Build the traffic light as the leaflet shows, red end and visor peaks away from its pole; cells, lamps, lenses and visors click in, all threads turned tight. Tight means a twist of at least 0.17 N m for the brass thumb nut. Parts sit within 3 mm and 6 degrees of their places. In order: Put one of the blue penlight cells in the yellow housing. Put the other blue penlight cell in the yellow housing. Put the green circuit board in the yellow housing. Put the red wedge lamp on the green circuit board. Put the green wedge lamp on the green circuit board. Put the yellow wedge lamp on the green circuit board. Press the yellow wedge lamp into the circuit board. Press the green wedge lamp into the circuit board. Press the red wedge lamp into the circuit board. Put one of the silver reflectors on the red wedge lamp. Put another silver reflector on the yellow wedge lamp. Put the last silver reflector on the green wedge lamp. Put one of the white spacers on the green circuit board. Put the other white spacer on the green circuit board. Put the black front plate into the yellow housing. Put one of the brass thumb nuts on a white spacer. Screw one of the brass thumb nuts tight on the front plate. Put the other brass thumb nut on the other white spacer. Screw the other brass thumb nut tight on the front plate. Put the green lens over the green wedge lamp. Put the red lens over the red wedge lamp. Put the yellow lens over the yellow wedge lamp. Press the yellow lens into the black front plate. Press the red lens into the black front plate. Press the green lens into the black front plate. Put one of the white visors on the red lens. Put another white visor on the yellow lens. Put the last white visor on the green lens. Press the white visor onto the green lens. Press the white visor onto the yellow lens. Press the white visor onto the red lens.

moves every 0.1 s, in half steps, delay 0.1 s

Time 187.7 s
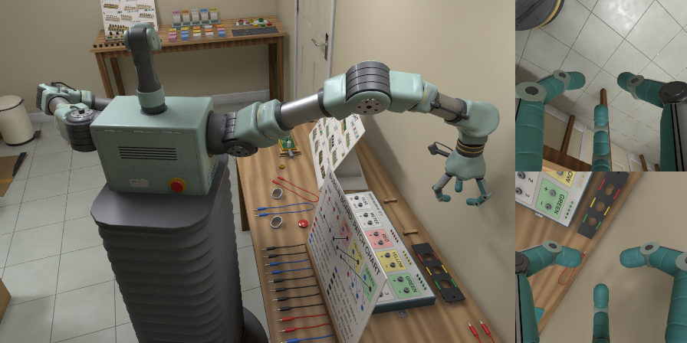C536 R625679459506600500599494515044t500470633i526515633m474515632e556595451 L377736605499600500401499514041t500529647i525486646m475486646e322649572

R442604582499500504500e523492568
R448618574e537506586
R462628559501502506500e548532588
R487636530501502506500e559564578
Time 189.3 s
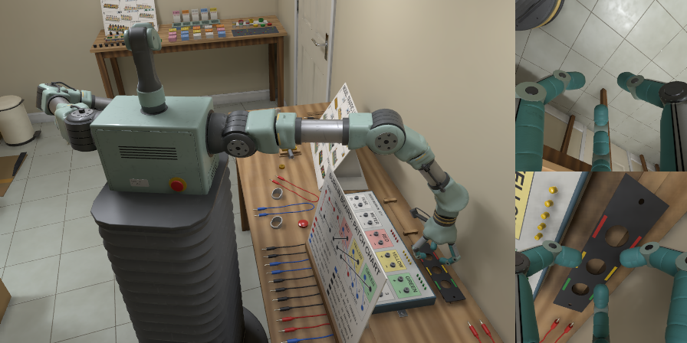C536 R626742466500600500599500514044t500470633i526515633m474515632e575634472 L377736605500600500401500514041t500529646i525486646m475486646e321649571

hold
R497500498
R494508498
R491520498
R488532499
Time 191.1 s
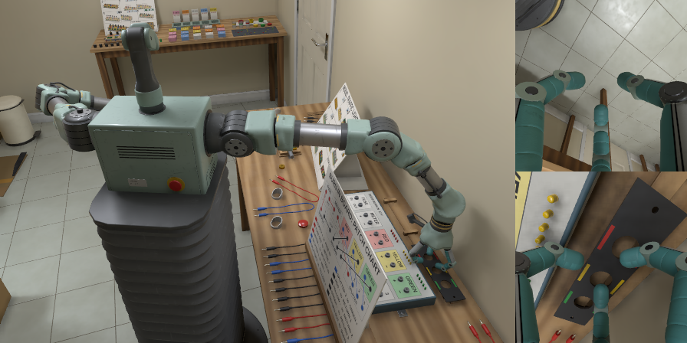C536 R624748466497600499599503513042t500473631i526515633m474515632e576641473 L376736605500600500401500514041t500529647i525486646m475486646e322649572

R497458500t500494505
R497456500t500495503
Rt500500498
Rt500502496
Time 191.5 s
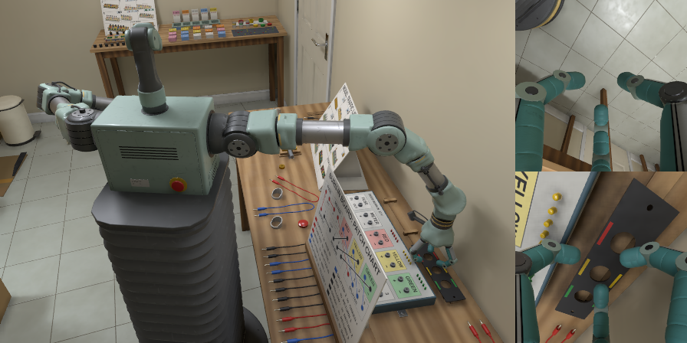C536 R624744466499600500599501514046t500467637i526515633m474515632e575634472 L377736605499600500401499514041t500529646i525486646m475486646e322649572

Rt500503496
hold
R500498497
hold
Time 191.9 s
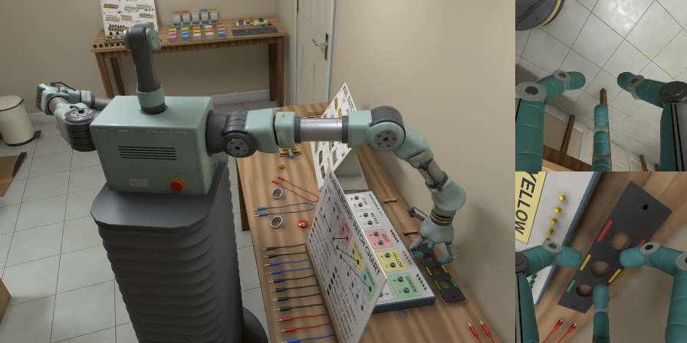C536 R624742467500600500599500514044t500470633i526515633m474515632e575632472 L377736605500600500401500514041t500529647i525486646m475486646e321649572

hold
hold
R498496496
R498496496
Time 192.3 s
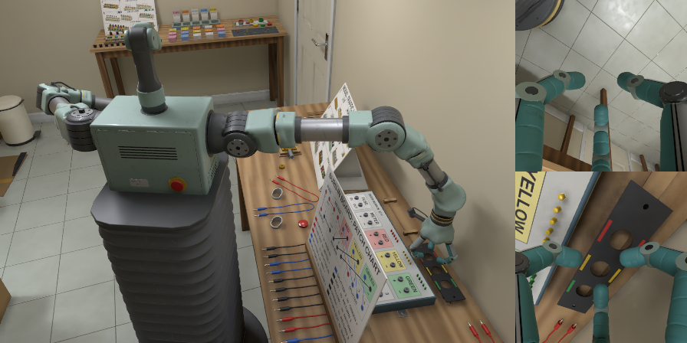C536 R624742467500600500599500514044t500470632i526515633m474515632e575632472 L377736605499600500401499514041t500529647i525486646m475486646e321649571

hold
hold
R497510498
R498522499
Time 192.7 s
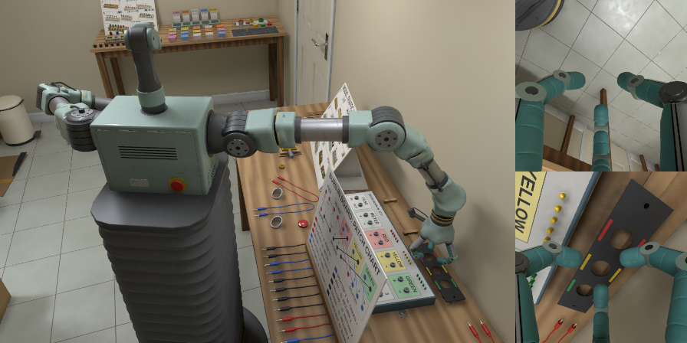C536 R624742466500600500599500514044t500470632i526515633m474515632e575632472 L377736605499600500401499514041t500529646i525486646m475486646e321649571

R498538499498500499500
R498544499
R498544499
R497538498
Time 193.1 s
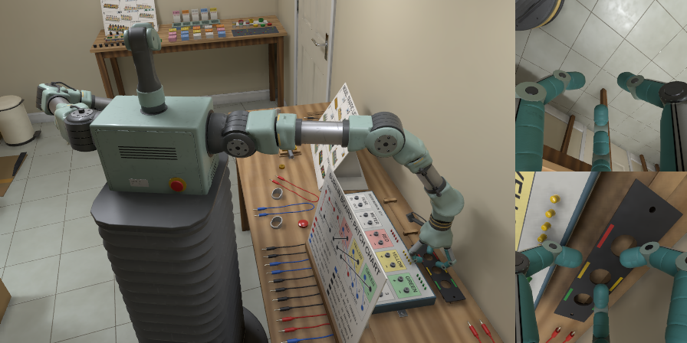C536 R624747466500600500599500514044t500470632i526515633m474515632e576637473 L377736605499600500401500514041t500529646i525486646m475486646e321649572

R496532499
R496532499
Rt500500502
Rt500499503
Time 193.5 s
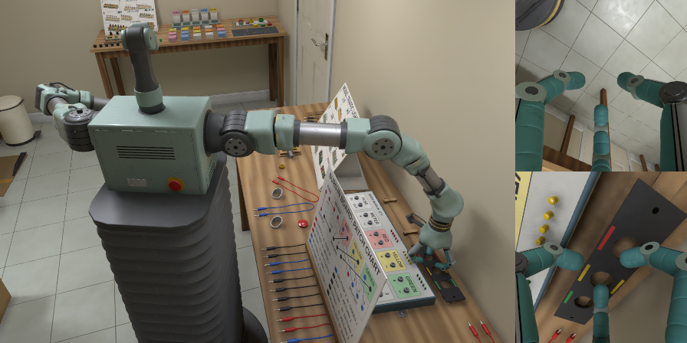C536 R623748466499600499599501514043t500472629i526515633m474515632e576640473 L376736605500600500401500514041t500529647i525486646m475486646e322649572

Rt500499504
Rt500498505
R500526500t500498506
R500508500t500497507
R500490500
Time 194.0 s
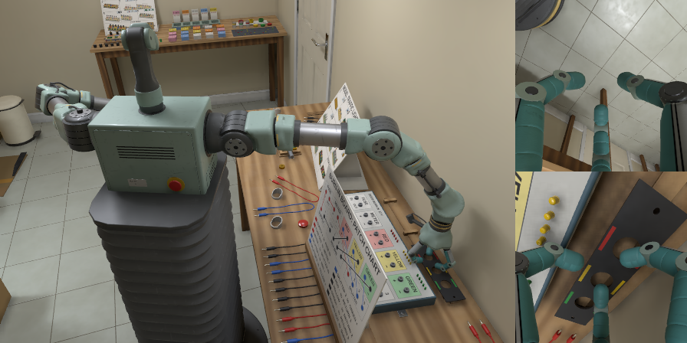C536 R623748466498600499599502513042t500472629i526515633m474515632e576641473 L376736605500600500401500514041t500529647i525486646m475486646e322649572

R500472500t500495507
R498458499t500495505
R497458498t500495503
R497466498t500500498
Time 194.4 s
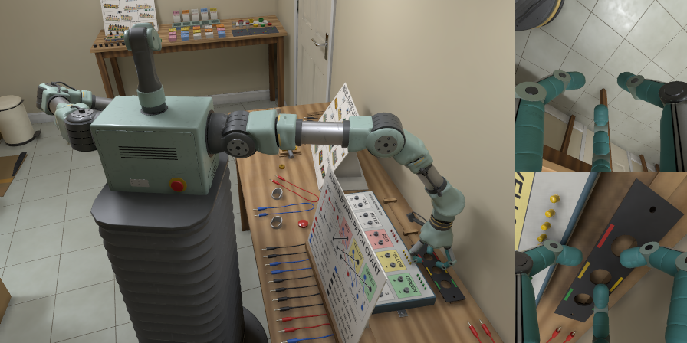C536 R624746466499600499599501514045t500469636i526515633m474515632e576636473 L377736605499600500401499514041t500529647i525486646m475486646e322649572

Rt500502496
hold
hold
hold
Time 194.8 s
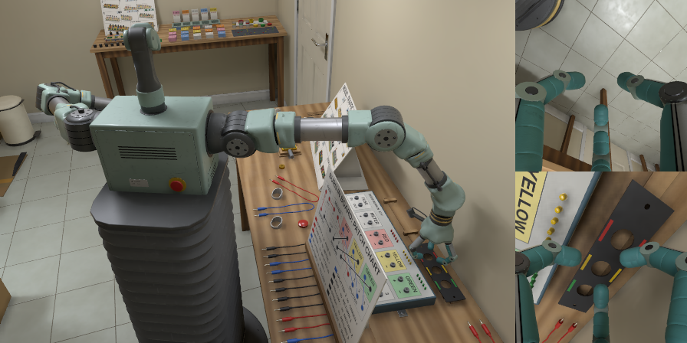C536 R623742466500600499599500514045t500469633i526515633m474515632e575632472 L377736605500600500401500514041t500529646i525486646m475486646e321649571

hold
hold
R497508498
R498522499
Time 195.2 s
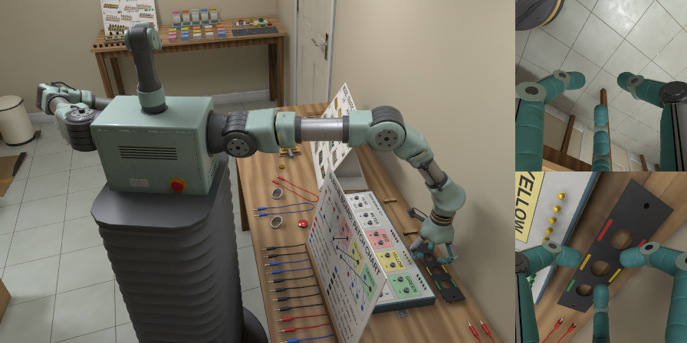C536 R624742466500600499599500514044t500470633i526515633m474515632e575632472 L377736605499600500401499514041t500529646i525486646m475486646e321649572

R498536499503500500500
R498544499
R498544499
R498538499
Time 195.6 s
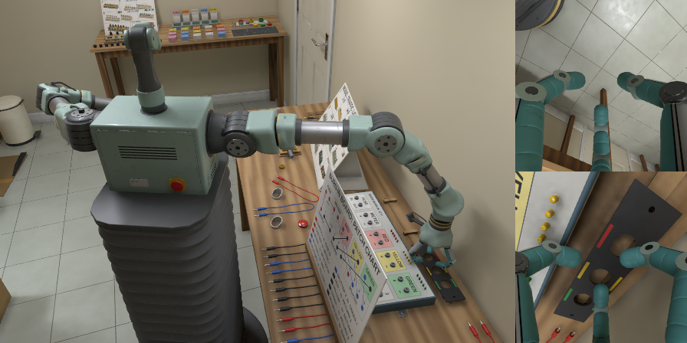C536 R624747466500600500599500514044t500470632i526515633m474515632e576637473 L377736605499600500401500514041t500529646i525486646m475486646e321649572

R496534499t500500501
hold
Rt500500502
Rt500500503
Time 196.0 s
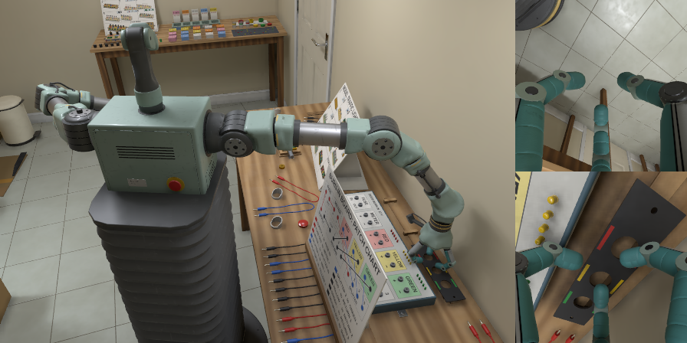C536 R624748466499600500599501514043t500471629i526515633m474515632e576640473 L376736605500600500401500514041t500529646i525486646m475486646e322649572

hold
Rt500499505
R500526500
R500508500t500499506
R500490500t500498506
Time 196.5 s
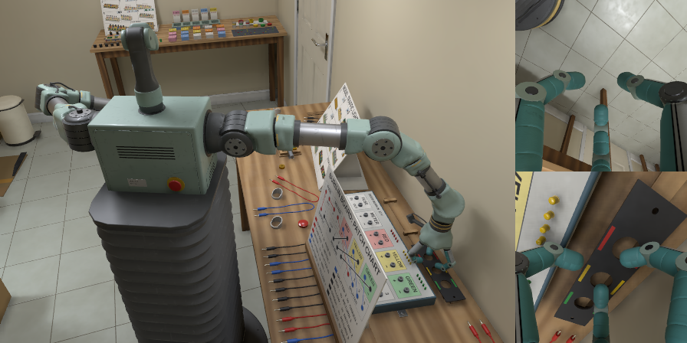C536 R623748466498600500599502514043t500472629i526515633m474515632e576641473 L376736605500600500401500514041t500529646i525486646m475486646e322649572

R500472500t500497506
R500458500t500496505e493446482
R498458499t500496503e494454485
R497466498t500500498
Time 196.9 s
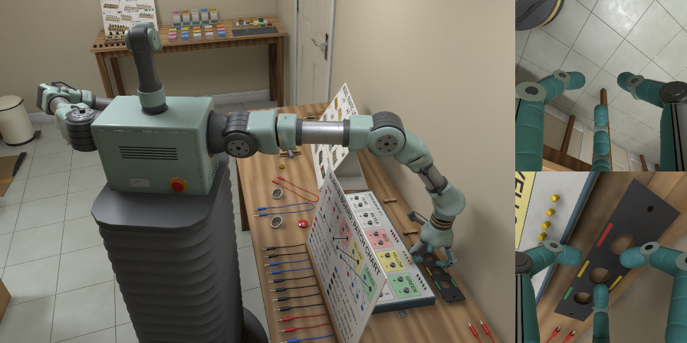C536 R624745467499600500599501514045t500469636i526515633m474515632e576636473 L377736605499600500401499514041t500529646i525486646m475486646e322649572

Rt500501496
hold
hold
hold
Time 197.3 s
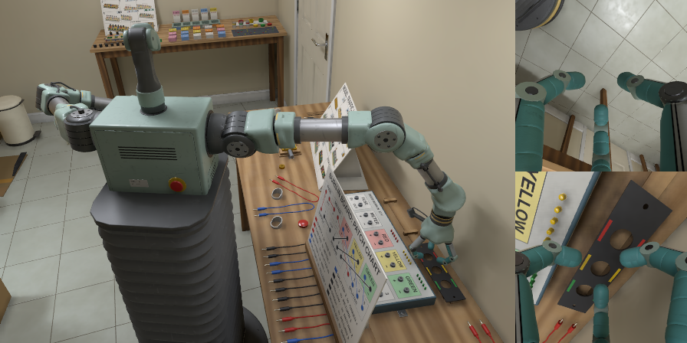C536 R624742466500600500599500514044t500470633i526515633m474515632e575632471 L377736605500600500401500514041t500529646i525486646m475486646e321649571

hold
R498496499
R498502499
R498514499
R498530499
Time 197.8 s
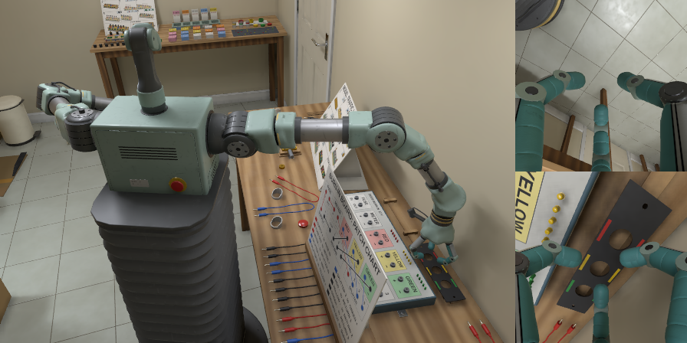C536 R624742466500600500599500514044t500470633i526515633m474515632e575632471 L377736605499600500401499514041t500529646i525486646m475486646e321649571

R498542499
R498544499
R498542499
R496534499
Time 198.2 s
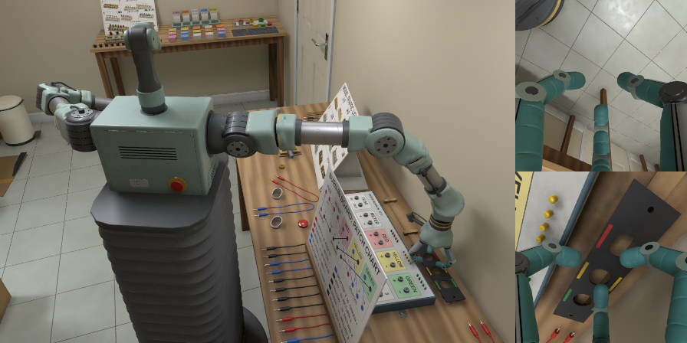C536 R624747467500600500599500514044t500470632i526515633m474515632e576637472 L377736605499600500401499514041t500529647i525486646m475486646e321649572

R496532499498500499500
Rt500500502
Rt500500503
hold
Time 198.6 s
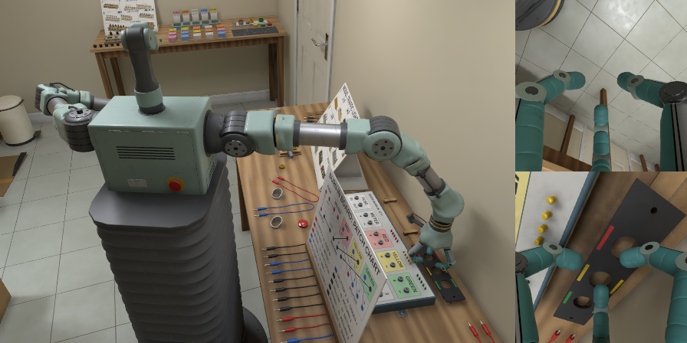C536 R624748466499600499599501513043t500471629i526515633m474515632e576640473 L376736605500600500401500514041t500529646i525486646m475486646e321649572

Rt500500504
Rt500499505
R500518500
R500500500t500498506
R500480500t500497506
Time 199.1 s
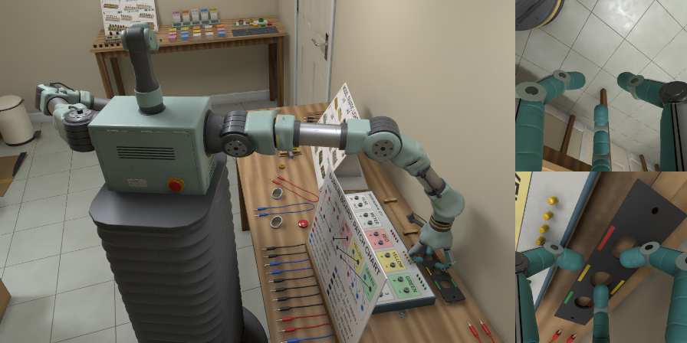C536 R623748466498600499599502513043t500472630i526515633m474515632e576641473 L376736605500600500401500514041t500529646i525486646m475486646e321649572

R500462500t500496506
R500456500t500496504
R498460499t500498500
Rt500501497
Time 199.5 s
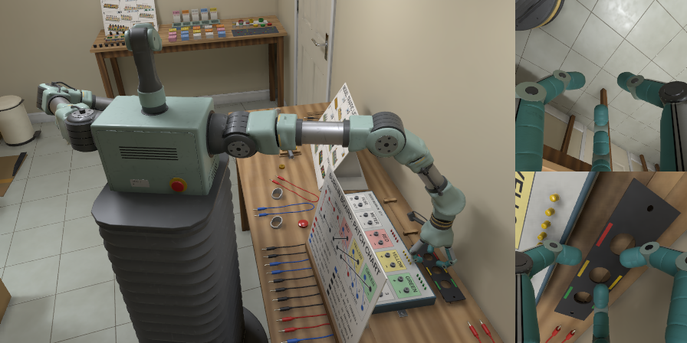C536 R624745466499600499599501514045t500469636i526515633m474515632e575635472 L377736605499600500401499514041t500529646i525486646m475486646e322649572

Rt500502496
hold
hold
hold
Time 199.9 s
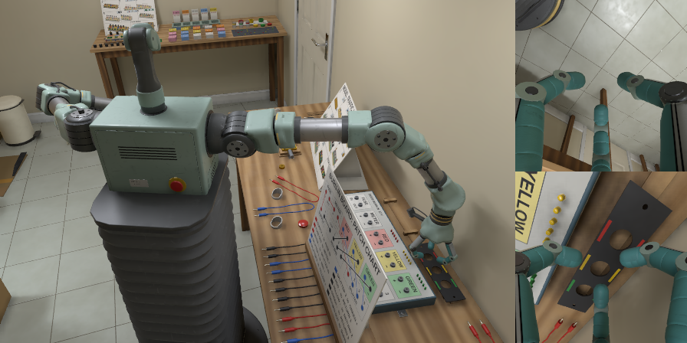C536 R624742467500600500599500514044t500470633i526515633m474515632e575632471 L377736605500600500401500514041t500529646i525486646m475486646e321649571

hold
R497508498
R498522496
R498538496502500501500
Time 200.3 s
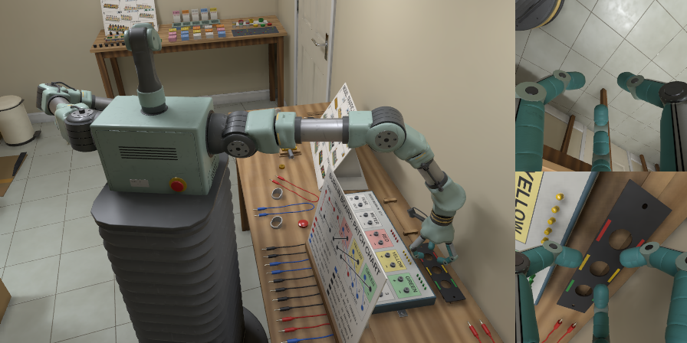C536 R624742467500600500599500514044t500470632i526515633m474515632e575632471 L377736605499600500401499514041t500529646i525486646m475486646e321649571

R500544497
R498544499
R497538498
R496532499
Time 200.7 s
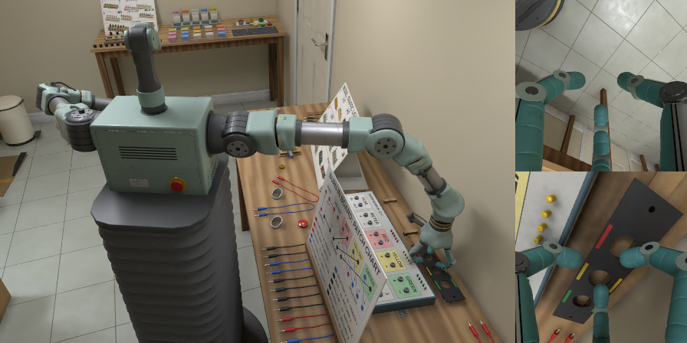C536 R624747466500600500599500514044t500470632i526515633m474515632e576638472 L377736605500600500401500514041t500529646i525486646m475486646e321649572

R496532499
hold
Rt500499503
Rt500498504
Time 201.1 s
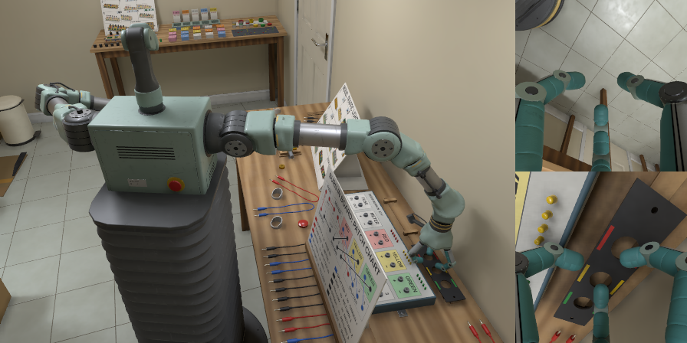C536 R624748466498600500599502513043t500472629i526515633m474515632e576641473 L376736605500600500401500514041t500529646i525486646m475486646e321649572

Rt500498505
R500526500
R500508500502498494500t500497506
R500490500
R498470499t500495506
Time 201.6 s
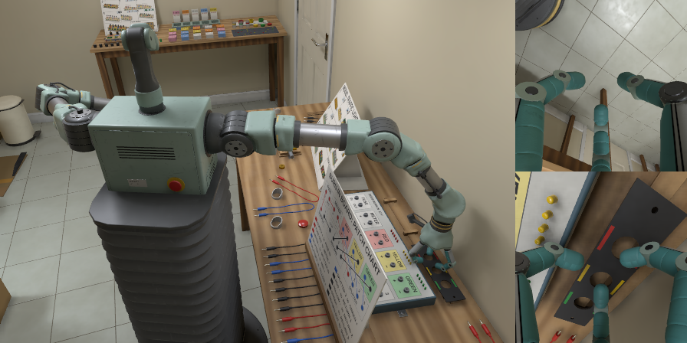C536 R624748466497600500599503513042t500472630i526515633m474515632e576641473 L376736605500600500401500514041t500529647i525486646m475486646e321649572

R498458499t500495505
R497456498t500495503
Rt500500499
Rt500502497
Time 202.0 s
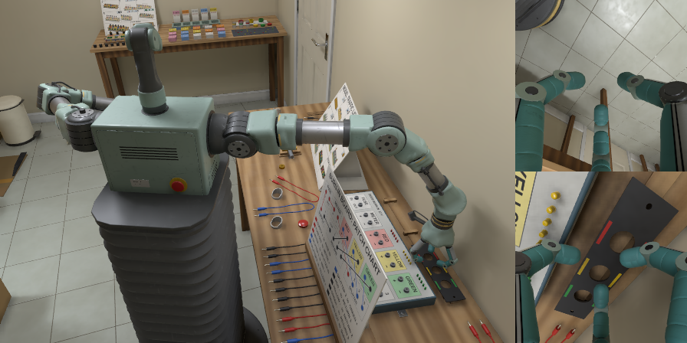C536 R624744466499600500599501514046t500467636i526515633m474515632e575634472 L377736605499600500401499514041t500529646i525486646m475486646e322649572

Rt500503497
hold
hold
Rt500500499
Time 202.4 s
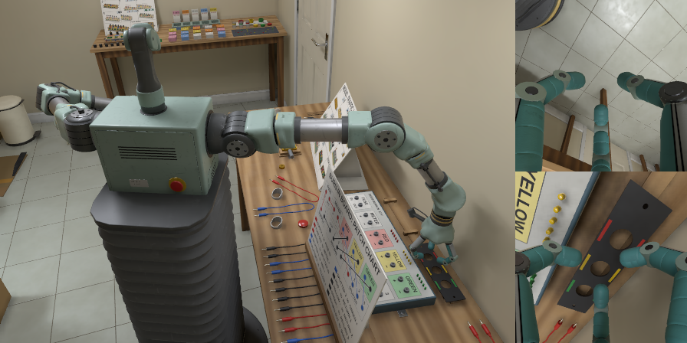C536 R624742466500600500599500514044t500470633i526515633m474515632e575633472 L377736605500600500401500514041t500529647i525486646m475486646e321649571

hold
R498488499
R498476499
R498466499
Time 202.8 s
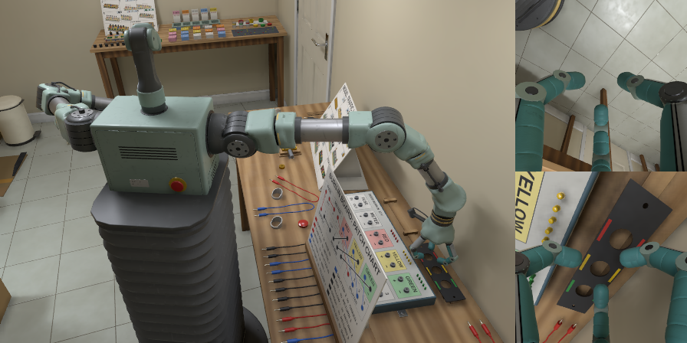C536 R624742466500600500599500514044t500470632i526515633m474515632e575632471 L377736605499600500401499514041t500529646i525486646m475486646e321649571

R497460498
R497464498
R497474498
hold
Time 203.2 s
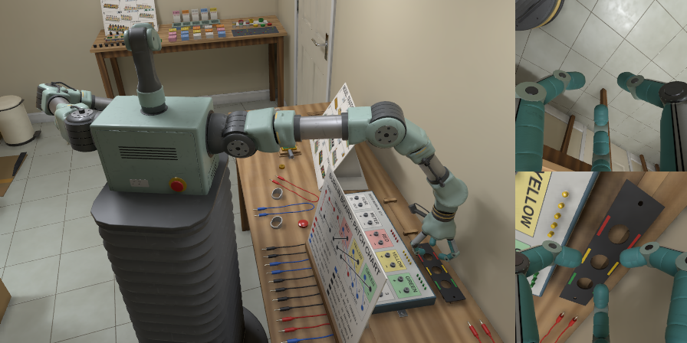C536 R624737466500600500599500514044t500470632i526515633m474515632e574628471 L377736605499600500401499514041t500529647i525486646m475486646e321649571

hold
R498496499
hold
hold
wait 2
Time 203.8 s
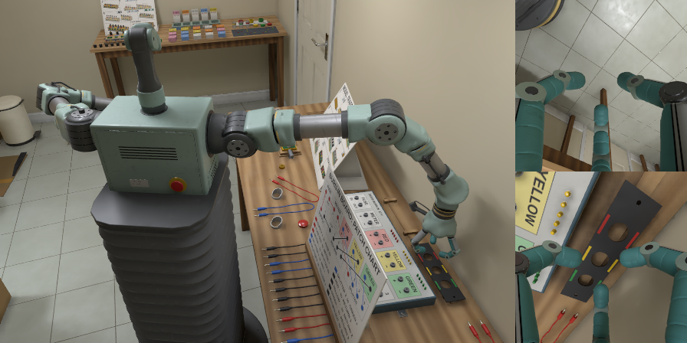C536 R624735466500600500599500514044t500470632i526515633m474515632e574627471 L377736605499600500401499514041t500529647i525486646m475486646e321649572

Rt500494506i505503505m495503505
Rt500480514i519511514m481511514
Rt500461515i530518515m470517515
Rt500461508i534520508m466520509
Rt500474501
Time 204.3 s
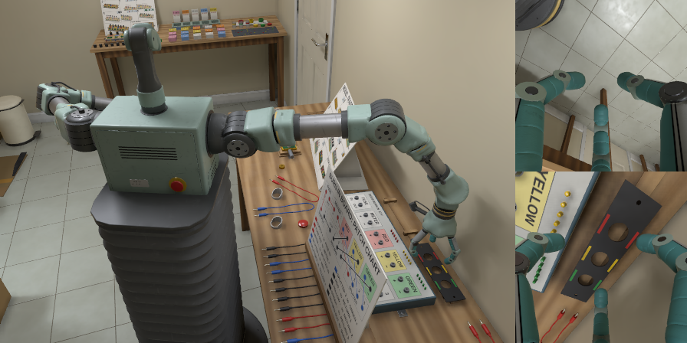C536 R624735466500600500599500514100t500440649i549529648m450529648e574627471 L377736605499600500401499514041t500529646i525486646m475486646e321649571

Rt500486498m488507499
Rt500493498i508504498m493504498
Rt500497499i506503499
hold
